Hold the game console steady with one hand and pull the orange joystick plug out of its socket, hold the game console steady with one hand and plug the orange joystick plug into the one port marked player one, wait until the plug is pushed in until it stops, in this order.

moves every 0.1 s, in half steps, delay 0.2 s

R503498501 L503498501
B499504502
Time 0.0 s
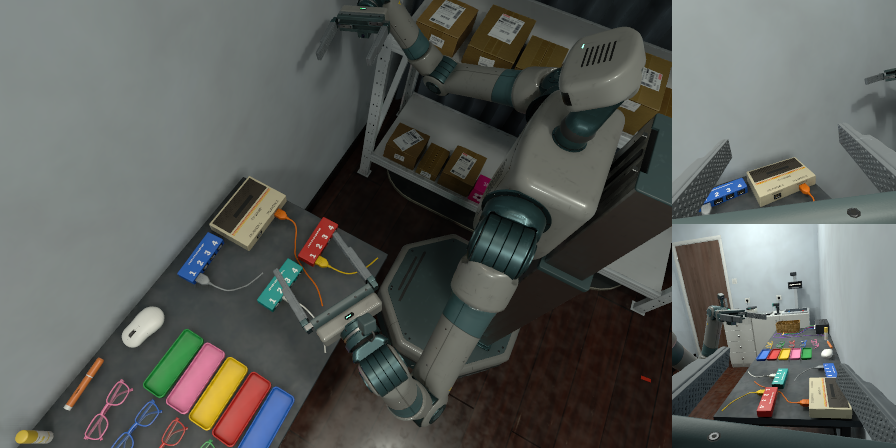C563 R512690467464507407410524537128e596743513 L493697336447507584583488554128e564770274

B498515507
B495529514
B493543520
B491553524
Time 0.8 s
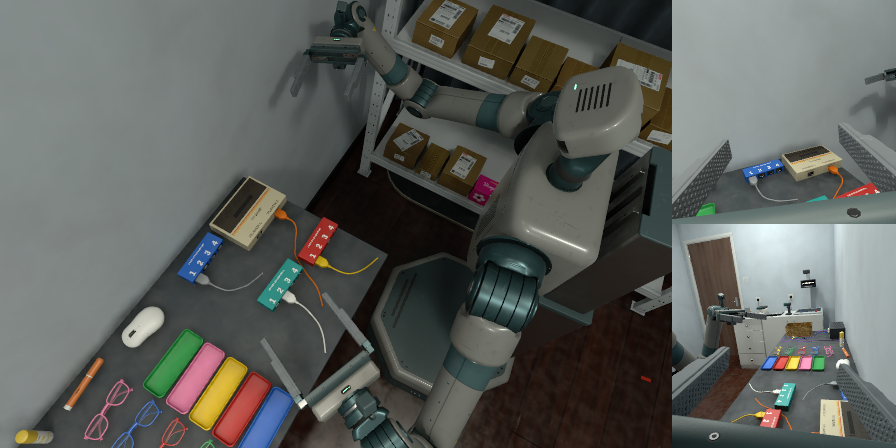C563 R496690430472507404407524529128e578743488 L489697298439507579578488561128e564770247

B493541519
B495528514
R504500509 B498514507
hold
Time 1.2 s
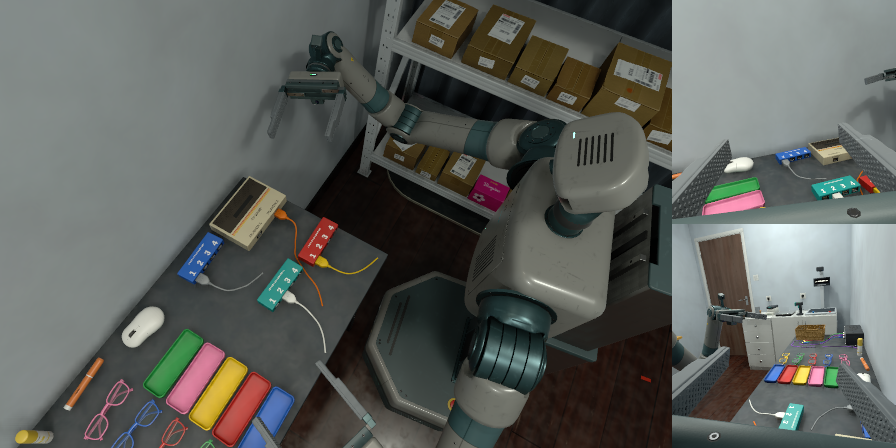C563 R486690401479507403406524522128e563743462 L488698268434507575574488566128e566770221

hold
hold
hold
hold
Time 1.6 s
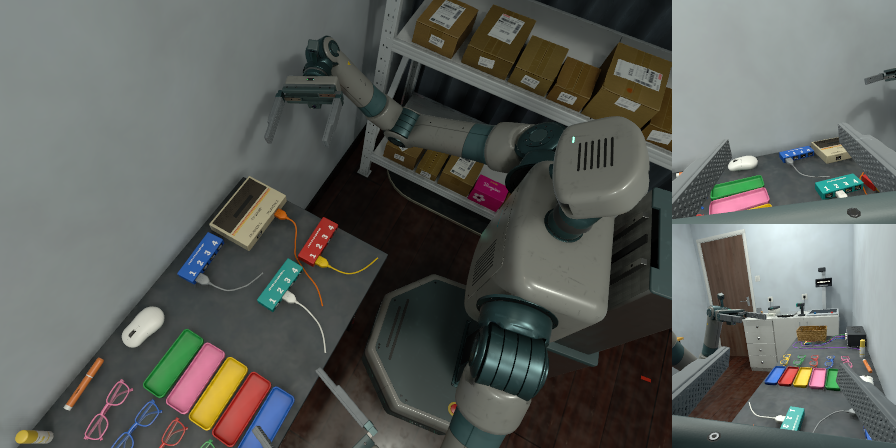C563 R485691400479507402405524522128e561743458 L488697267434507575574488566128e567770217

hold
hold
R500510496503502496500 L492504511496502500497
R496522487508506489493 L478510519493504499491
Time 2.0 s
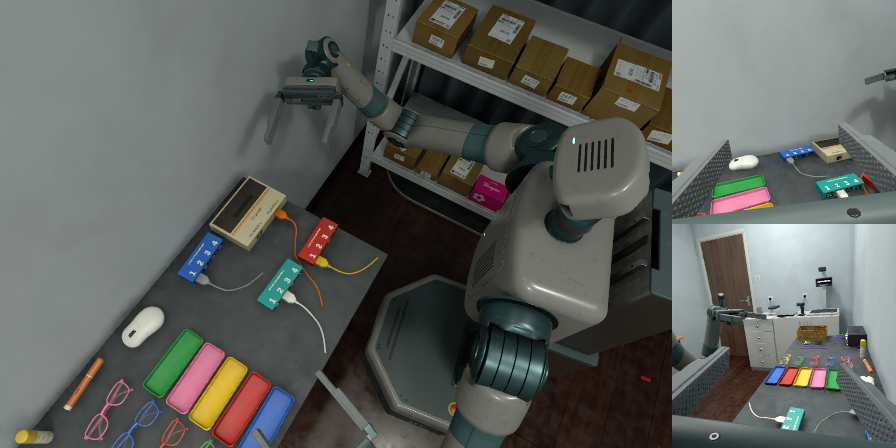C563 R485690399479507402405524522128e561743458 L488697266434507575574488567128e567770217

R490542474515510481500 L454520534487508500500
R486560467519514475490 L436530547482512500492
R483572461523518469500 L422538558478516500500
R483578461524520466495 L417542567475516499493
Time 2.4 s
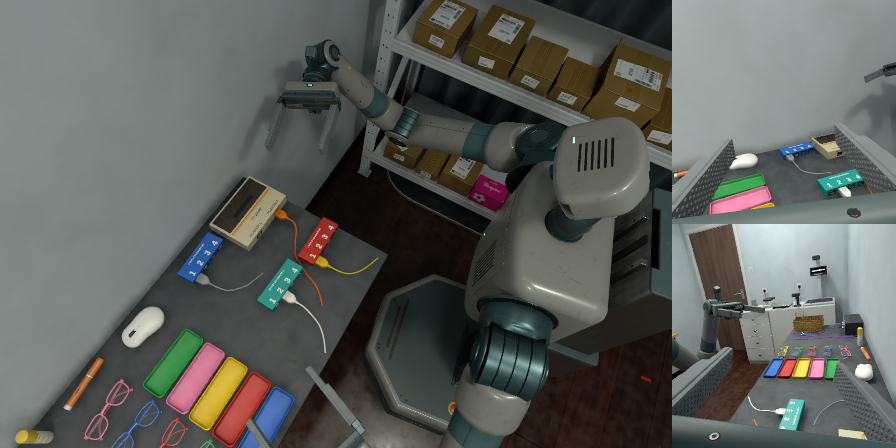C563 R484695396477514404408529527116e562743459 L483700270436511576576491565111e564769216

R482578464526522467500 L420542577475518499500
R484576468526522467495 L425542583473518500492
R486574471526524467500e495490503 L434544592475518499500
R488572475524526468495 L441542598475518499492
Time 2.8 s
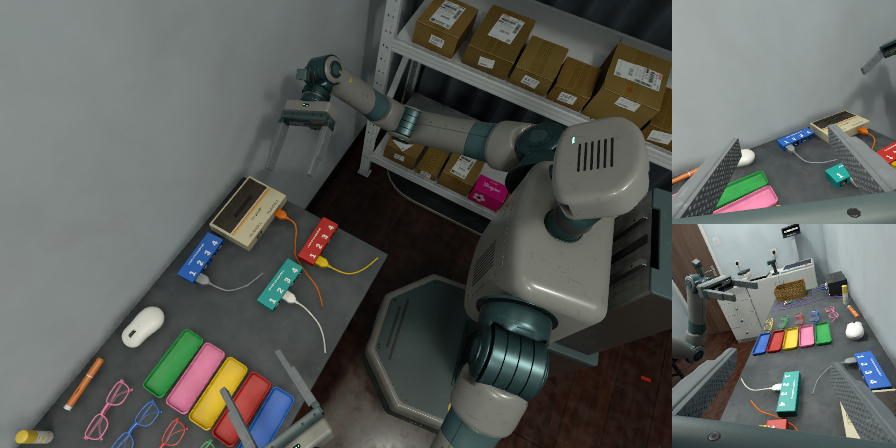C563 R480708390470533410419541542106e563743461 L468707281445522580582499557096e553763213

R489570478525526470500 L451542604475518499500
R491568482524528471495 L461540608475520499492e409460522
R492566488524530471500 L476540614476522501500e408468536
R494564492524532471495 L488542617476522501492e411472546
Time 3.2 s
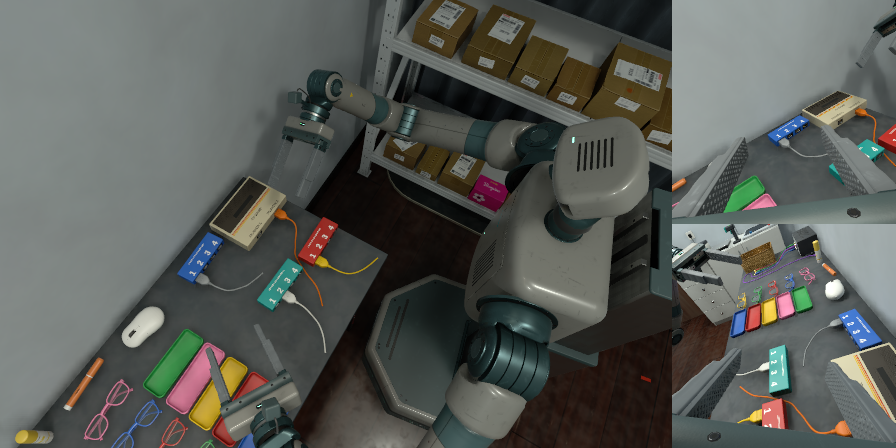C563 R478721385466551421435547559096e562741461 L458715298454535582588505547080e539755212

R496560495523532473500 L504542618474524502500e414476553
R498556496524532475495 L518540618473524500490e418480560
R500554500524534475500 L527540618475528499500e420484573
R501550502523534478495 L531540618475530499490e420486583
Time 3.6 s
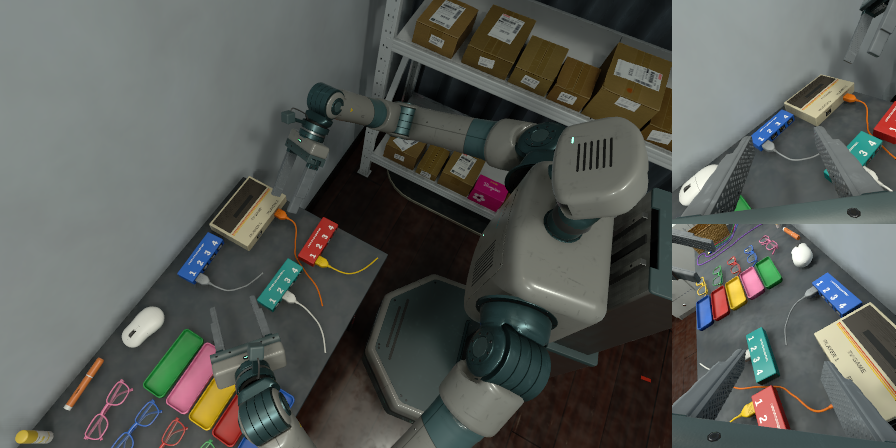C563 R476732383462567436456547576086e560739461 L455722317465547581594511534062e524750219

R502546504523536480500 L529540615475532499500e422488591
R504544505523536480495 L525538610475532499490
R506538508524538481500 L515536604475534499500
R508534512523538482495 L508534598475536499490
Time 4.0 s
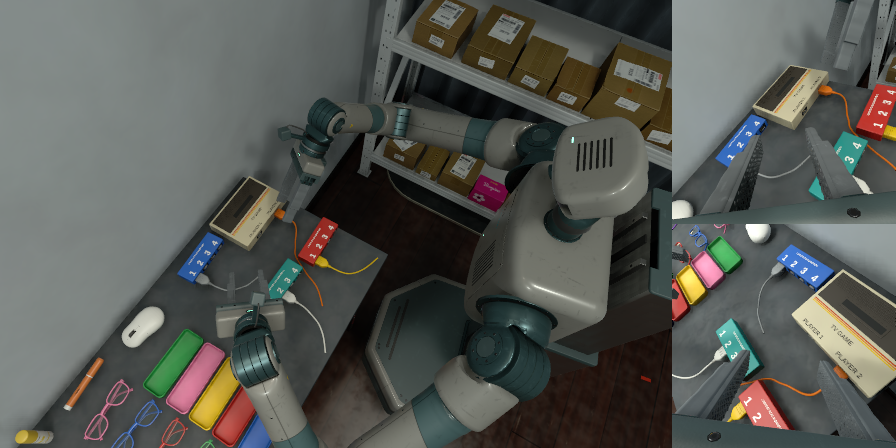C563 R476741383461580454478540589076e556736459 L459730337480559578598514515042e511747231

R511530513523540484500 L499532594477536498500
R513526514522540487495e470460493 L492530588479536497490
R515522513523540489500e469438504 L486526585478536495500
R516518514523540489495e468422511 L480522583479536494490
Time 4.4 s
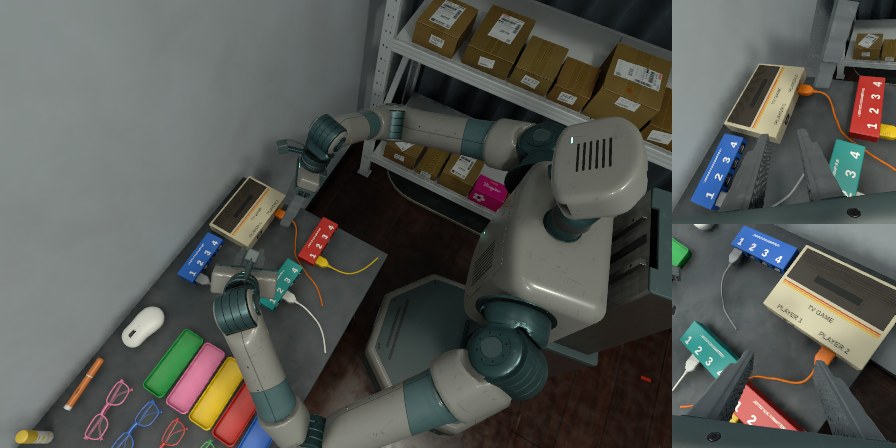C563 R477747385462589475503529596066e551734455 L460736354497570572599513492022e499743248

R517514516524540490500e462416505 L479518579480536496500
R520508517522540491496e462416499 L475518577482536495495
R521504516523538493500e463422492 L476514570485536496500
R520500515522536494500e464430486 L480510563485532496495
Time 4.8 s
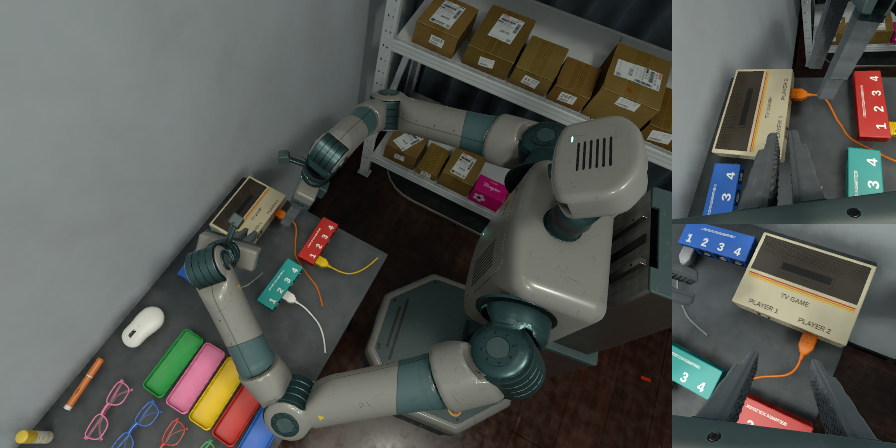C563 R479751388464593497528514595057e546723456 L456740368514577562595507470004e489736266

R517500512518530496500e470444484 L484506550488526497500
R513500509512522497500e478460486 L490502534490518498500e486456558
Re489478492 L494500519e491470531
R505498502504506498497
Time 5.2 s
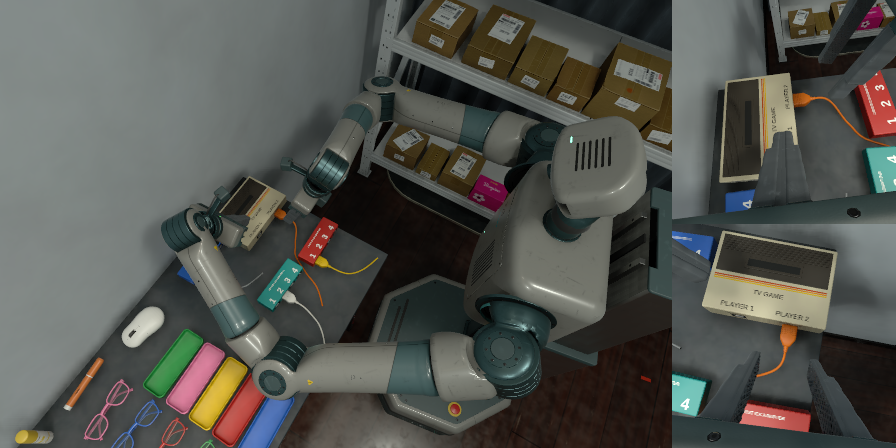C563 R482752390467593515547502588057e540710454 L452742378527581551588501452000e483726284

R502496499502502499497
R502498499
hold
hold
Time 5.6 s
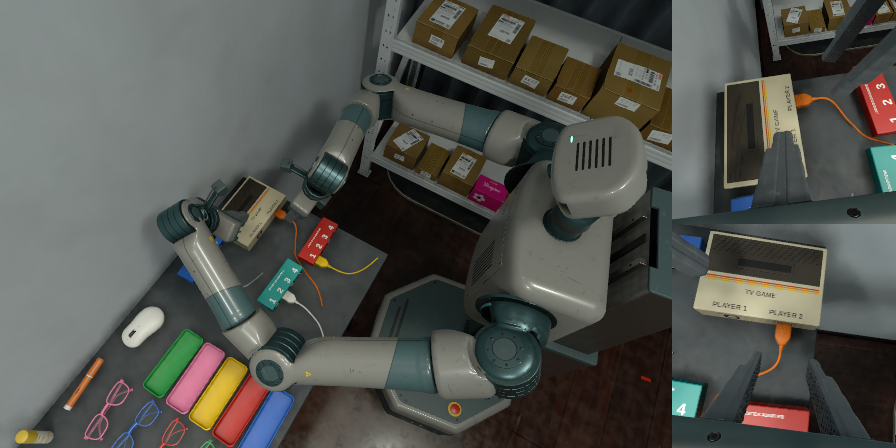C563 R483752390469593518550500587054e538707453 L451743380529582549586500450000e482722288

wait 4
R504496500 L504496498
hold
hold
R502498499 L504496500
hold
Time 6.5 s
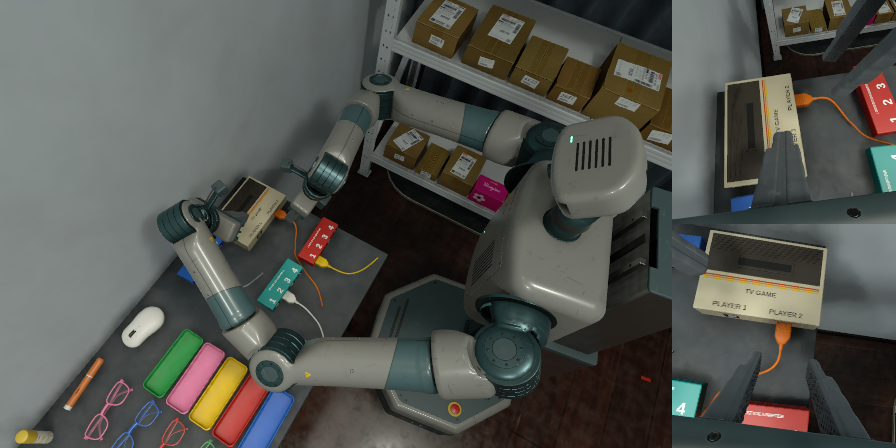C563 R483752390469593518550500587054e538707453 L451743379529582549587500450000e482723287

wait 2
R495508503e501488506 L501512511
R487520506501500502496e503480510 L499530525
R475538512500500504500e502464513 L498556546
R465552515500500504500e503480510 L495574558
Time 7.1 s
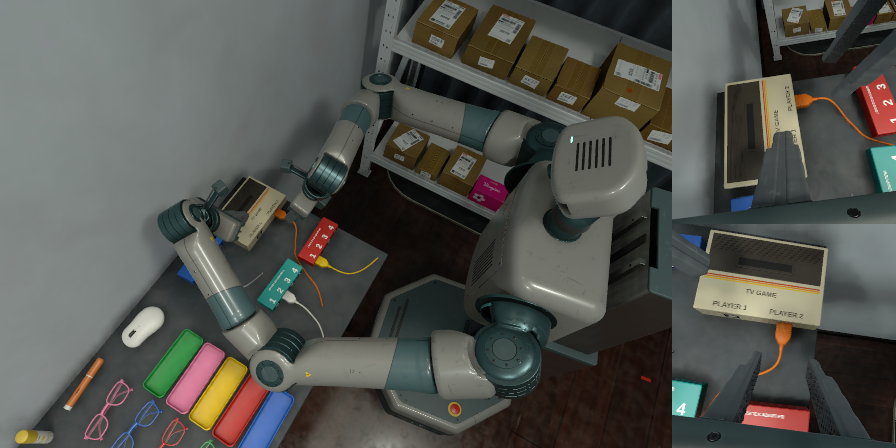C563 R482752390469593518550500587054e538707453 L451743380529582549587500450000e482723287

R460558517500500504500e502498504 L495578558503498501500
R464558518502500504500e504522500 L495572545
R471550514 L497556526
R482540509502498504497 L501544511
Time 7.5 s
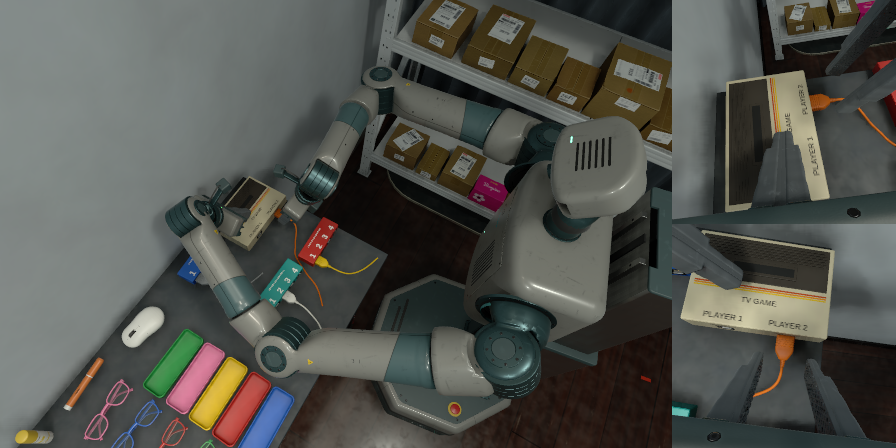C563 R476761393467593519550500586050e538703455 L450755389529582550587500450000e484726294

R487530506 L502534504
R492524506 L503534501
R494518505 L503536501
hold
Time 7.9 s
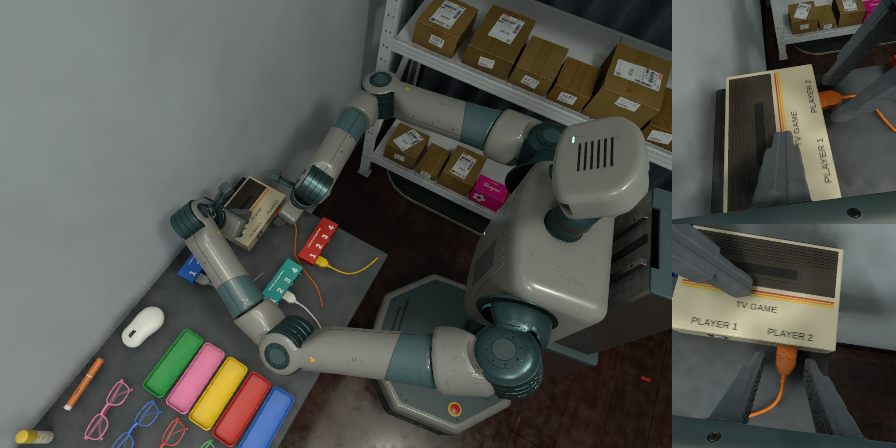C563 R473768394466592520550500587047e539707454 L450760391528581551587501451000e486729296

hold
hold
R498500501
hold
hold
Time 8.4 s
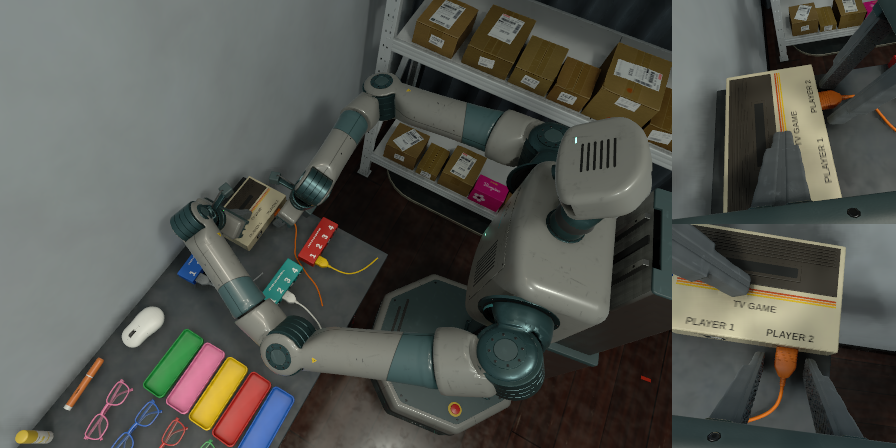C563 R472770395465592519549500587047e539708454 L450760391528581552587502450000e486729296

hold
hold
hold
R496500502
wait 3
R499500503499500498485 L503534501
R497500504499502498460 L503532501
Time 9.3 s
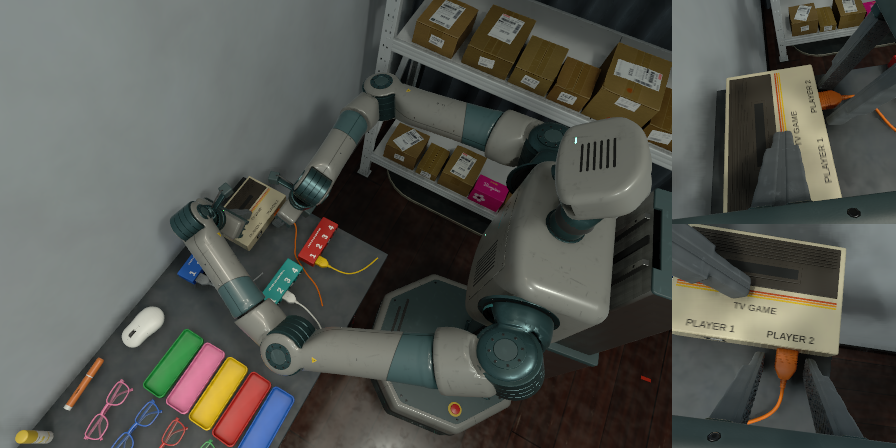C563 R472770395465592519549500587047e539708454 L450760391528581552587502450000e486729296

R497500504500502500462
L503532501496500500500
hold
R498500501
R502500499 L501532502
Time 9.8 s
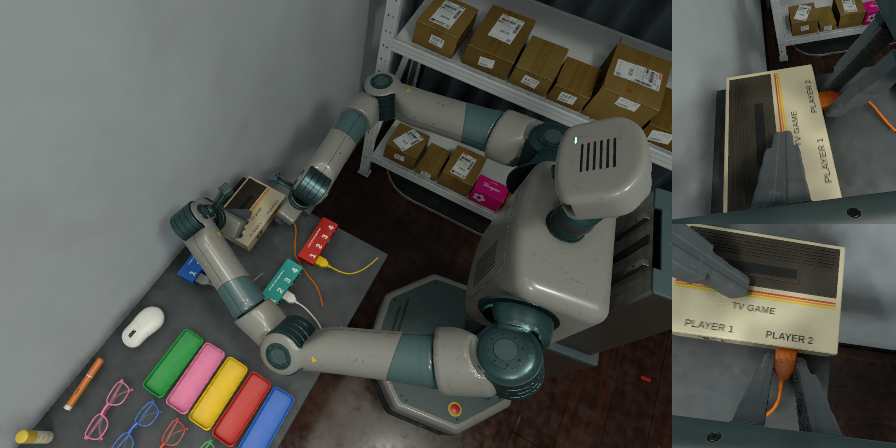C563 R472770395466592520550500587024e539708454 L450760391528581552587501450000e486729296

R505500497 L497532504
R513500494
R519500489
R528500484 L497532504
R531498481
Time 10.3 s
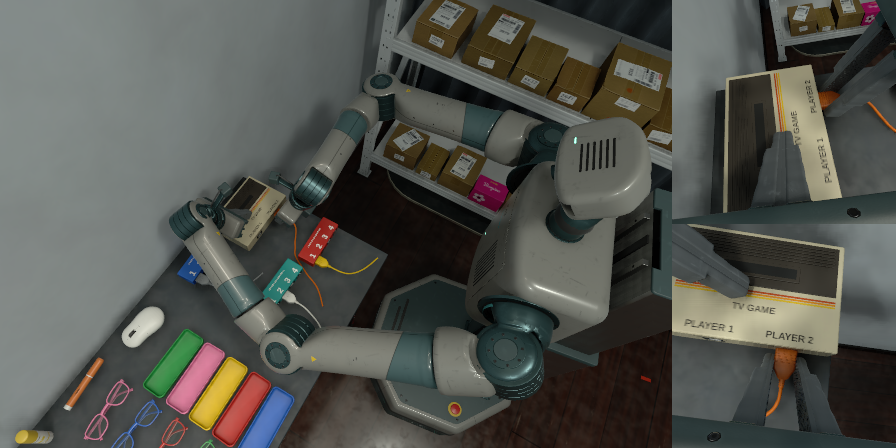C563 R472770395465592520550500586024e539709454 L450760391529581551587500450000e485728297

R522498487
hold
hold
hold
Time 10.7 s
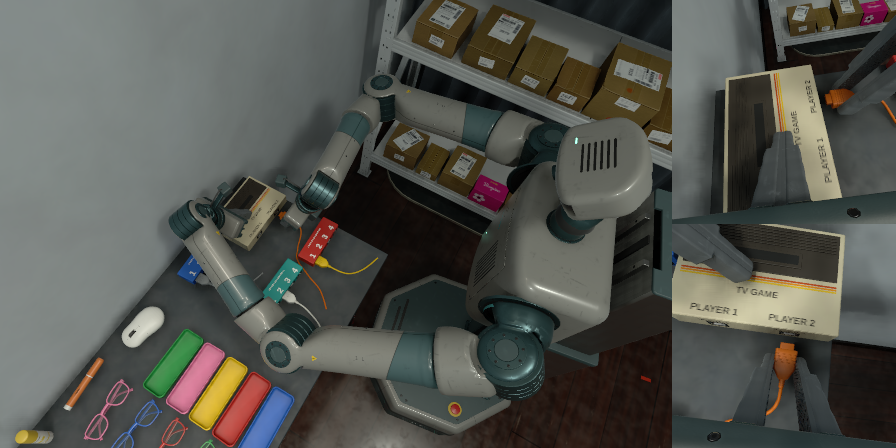C563 R476769392465592520550500587024e539709454 L450760391529581551587500450000e485728297

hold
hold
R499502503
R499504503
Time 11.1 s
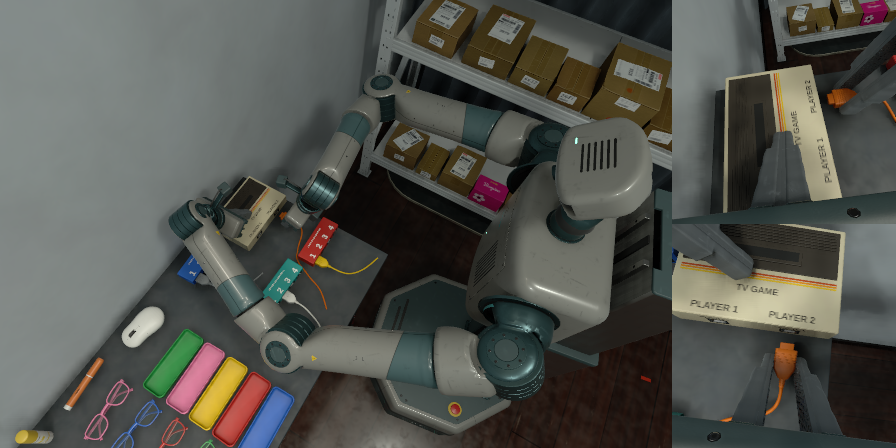C563 R477769392466592520550500587024e539709454 L450760391529581551587500450000e485728297

hold
hold
hold
R490500489
R482500473 L499532503
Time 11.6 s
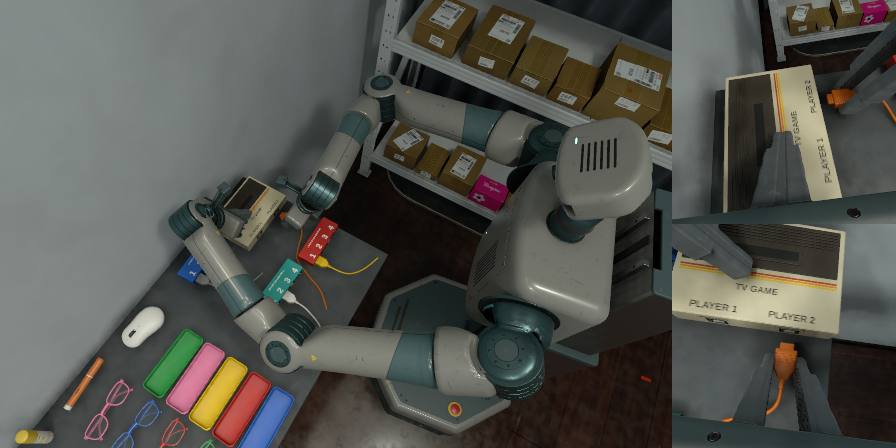C563 R477770392466592520550500587024e539709454 L450760391529581551586500450000e485728297

R469500450
R460500435500498500500 L501532502
R453498427
R454498429
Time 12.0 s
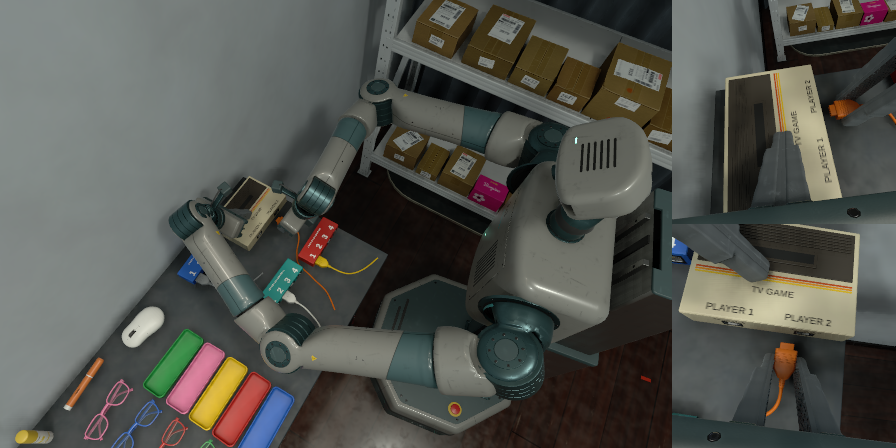C563 R474770387466592520550500586024e537710450 L450760391529581551586500450000e485728297

R461498448 L503532501
R467500469
hold
R490500498498500501500
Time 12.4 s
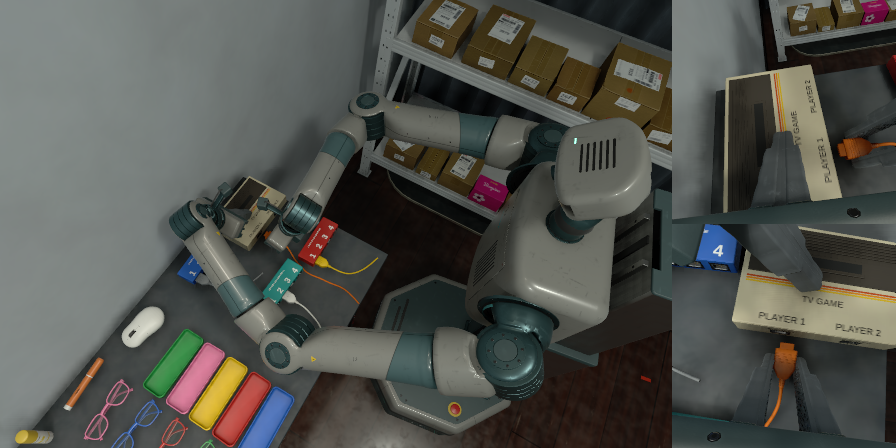C563 R466769376466592520550500587024e530709438 L450760391529581551587501450000e485728297

hold
hold
hold
hold
R497500504 L504532500
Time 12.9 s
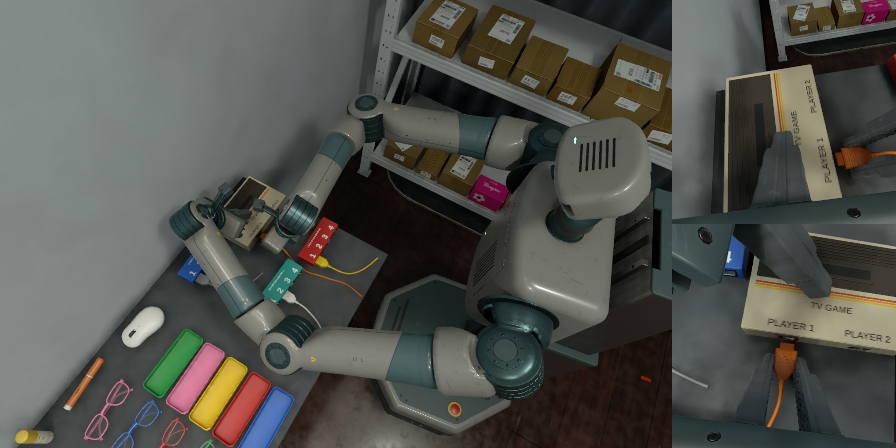C563 R464769375466592519549500587024e529709436 L450760391529581552587501450000e485728296

R494500505500498500500 L506532499
R489500510
R487500511
R486500511
R483500511
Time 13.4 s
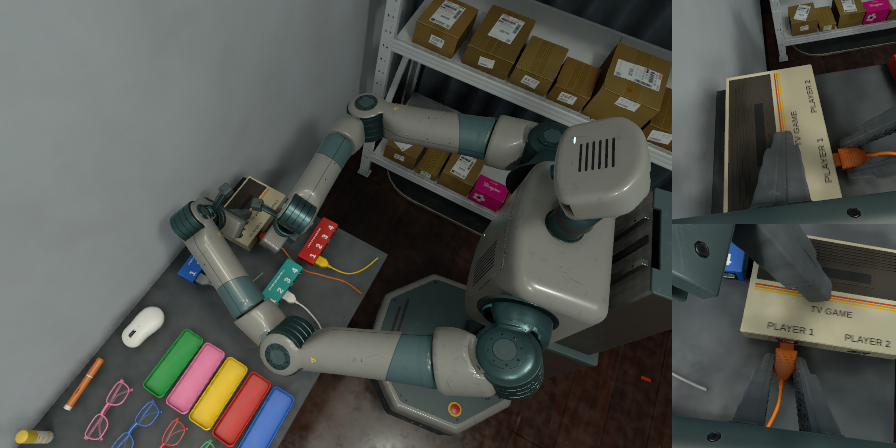C563 R463769376466592519549500587024e529709436 L450760391528581552587502450000e486729296

R479500512
R478500515
R480500514
R483500511 L508532498
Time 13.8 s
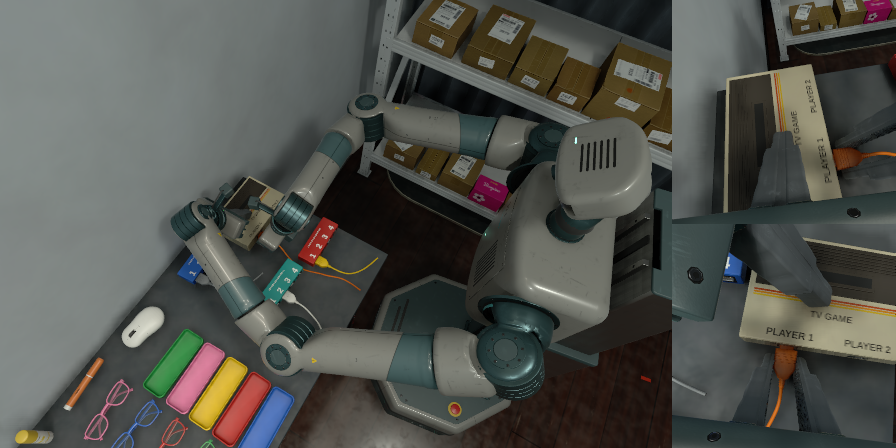C563 R462770377467592518549500587024e529709436 L450760391528581552587502450000e486729296

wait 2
R490500507 L506532499
R494500505 L504532498
R497500504
R501500502
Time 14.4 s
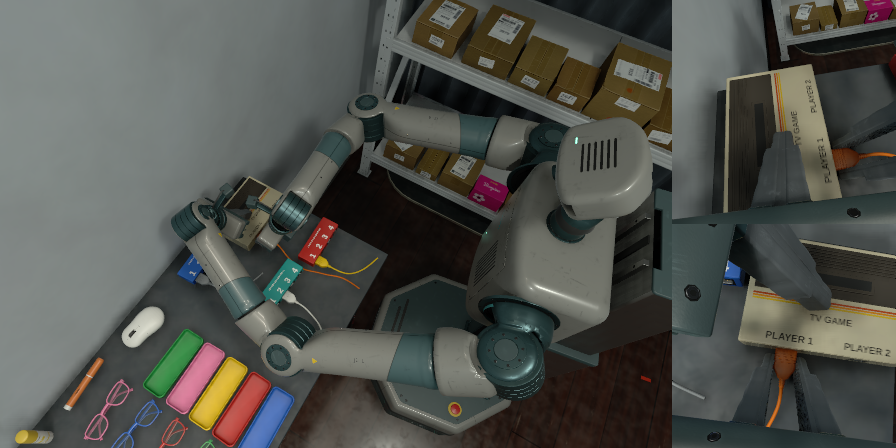C563 R462770377467593518549500587024e529709436 L450760391527581552587503450000e486729296

hold
hold
hold
hold
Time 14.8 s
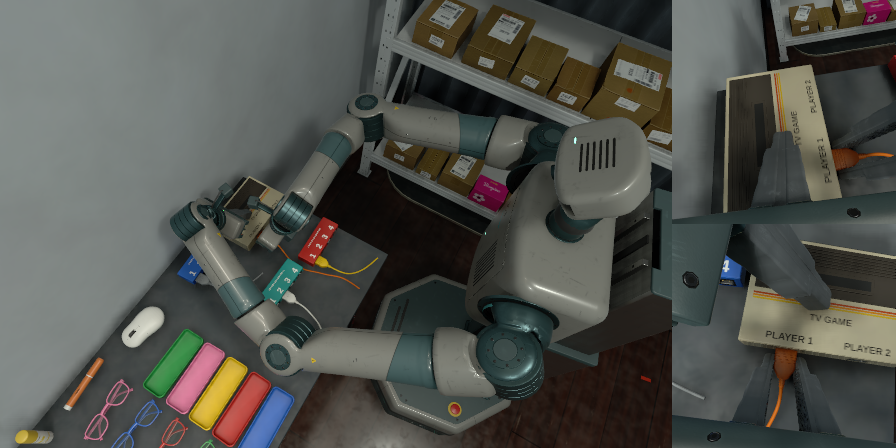C563 R462770377466592519549500587024e529709436 L450760391528580552587502450000e486729296

hold
R503498501
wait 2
R501498502500500500515
R499498503500500500526
hold
R499498503 L504530498
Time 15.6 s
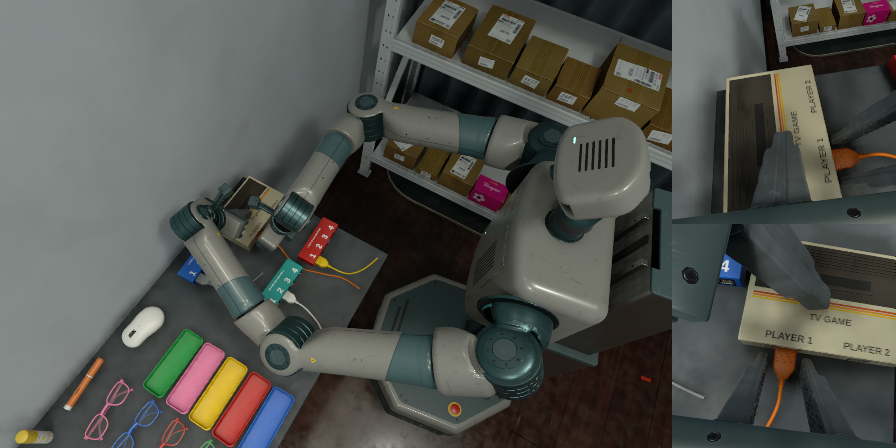C563 R462769377465592519549500587050e529709437 L450760391528580552587502450000e486729296

R504488498e498490501 L503520496
R509476496e496480502 L502506495
R518458491 L500480487
R529442486 L498454477
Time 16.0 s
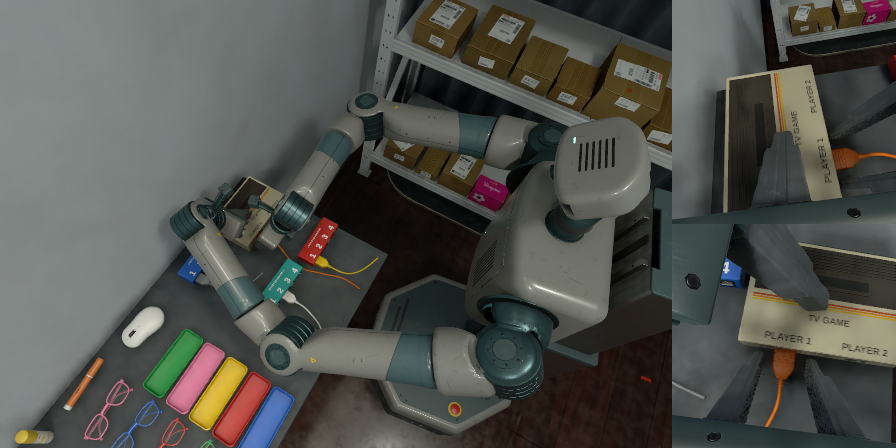C563 R462768377465592519549501587050e529708437 L450760391528581552587501450000e486729296

R540424478 L496424460
R550414471 L498408450
R552414470e489434496 L498414445
R549424474e490424498 L498426450500500500540
